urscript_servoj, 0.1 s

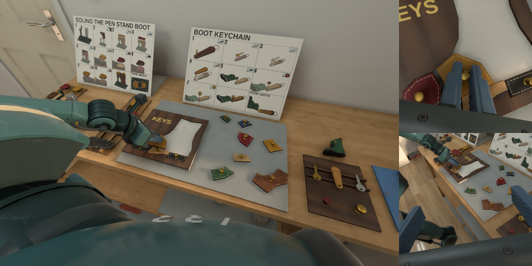R joints 71 108 -54 126 -15 63 -68, 300 -248 373, 20 91 -36, 98 -20 3, 110. L joints 79 101 -111 129 -126 32 28, 360 375 48, 55 -17 -82, -28 -96 0, 10. Torso joints 396. Base. Head 32 47. Camera 97 42 503, 58 36 -73, 53 -85 0
servoj([1.2348, 1.8825, -0.9449, 2.2072, -0.2602, 1.1042, -1.1781]) # right
rq_move(0) # right
servoj([1.3808, 1.7669, -1.9314, 2.2586, -2.2068, 0.5553, 0.4817]) # left
rq_move(231) # left
set_torso([0.396])
set_base([0.000, 0.000, 0.0000])
set_head([0.5611, 0.8230])

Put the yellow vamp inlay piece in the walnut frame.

servoj([1.3747, 1.7604, -1.9445, 2.2496, -2.2298, 0.5396, 0.4967]) # left
rq_move(255) # left
